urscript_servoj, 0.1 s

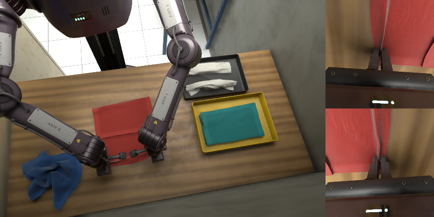R joints 85 15 -127 65 -52 10 60, 548 -137 16, 0 0 -100, 100 -7 0, 5. L joints 78 5 -117 50 -61 8 46, 565 75 16, 0 0 -100, -100 7 0, 5. Torso joints 804. Base. Camera 701 29 1012, -30 14 -94, 32 95 3
servoj([1.4828, 0.2611, -2.2176, 1.1400, -0.9155, 0.1765, 1.0401]) # right
rq_move(245) # right
servoj([1.3675, 0.0872, -2.0401, 0.8727, -1.0630, 0.1394, 0.7975]) # left
rq_move(244) # left
set_torso([0.804])
set_base([0.000, 0.000, 0.0000])

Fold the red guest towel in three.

servoj([1.4778, 0.2596, -2.2193, 1.1360, -0.9130, 0.1773, 1.0384]) # right
rq_move(242) # right
servoj([1.3638, 0.0859, -2.0424, 0.8673, -1.0605, 0.1411, 0.7947]) # left
rq_move(242) # left
set_base([0.000, 0.000, -0.0003])
